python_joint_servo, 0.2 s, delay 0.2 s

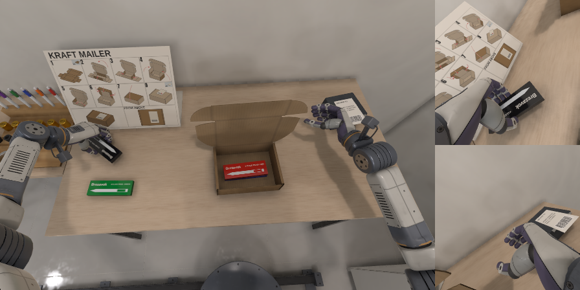R joints 14 32 -12 101 30 -38 82, 652 -239 151, 54 73 -41, 79 -61 -6, 46, tips 15 16 125, 21 77 126, 4 77 125, -12 78 122, -28 80 110. L joints 65 53 -79 38 126 -56 -73, 635 508 46, 2 -1 -100, -77 64 -2, 46, tips 16 -16 124, 21 -78 126, 4 -78 126, -12 -78 122, -27 -74 110. Torso joints 724. Base. Camera 253 86 728, 47 -1 -88, -5 -100 -2
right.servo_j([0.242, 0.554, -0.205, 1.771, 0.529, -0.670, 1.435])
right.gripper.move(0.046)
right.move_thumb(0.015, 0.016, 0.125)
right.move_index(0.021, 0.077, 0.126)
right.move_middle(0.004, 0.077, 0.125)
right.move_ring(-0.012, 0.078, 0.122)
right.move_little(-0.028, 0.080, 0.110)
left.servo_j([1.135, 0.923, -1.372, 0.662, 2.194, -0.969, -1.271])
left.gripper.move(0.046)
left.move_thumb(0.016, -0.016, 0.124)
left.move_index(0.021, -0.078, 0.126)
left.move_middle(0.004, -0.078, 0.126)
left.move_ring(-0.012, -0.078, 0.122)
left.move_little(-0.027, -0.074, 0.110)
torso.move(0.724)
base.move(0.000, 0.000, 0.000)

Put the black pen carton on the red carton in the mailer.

right.servo_j([0.243, 0.554, -0.206, 1.770, 0.529, -0.670, 1.434])
right.move_index(0.021, 0.077, 0.125)
left.servo_j([1.233, 1.162, -1.484, 1.252, 1.942, -0.765, -0.727])
left.gripper.move(0.031)
left.move_thumb(0.016, -0.034, 0.121)
left.move_index(0.021, -0.067, 0.124)
left.move_middle(0.004, -0.071, 0.124)
left.move_ring(-0.012, -0.076, 0.122)
